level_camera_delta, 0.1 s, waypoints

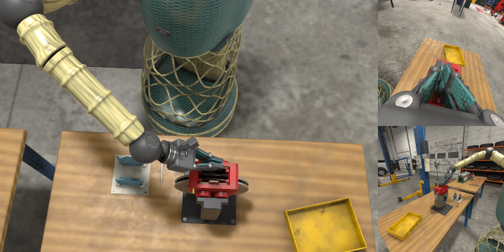R 68 1103 307, 82 57 -4, -5 0 -100, 5. Base. Camera 1435, -1 93 36, 100 1 0

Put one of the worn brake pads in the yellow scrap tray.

R500482499499501500495 B500500500
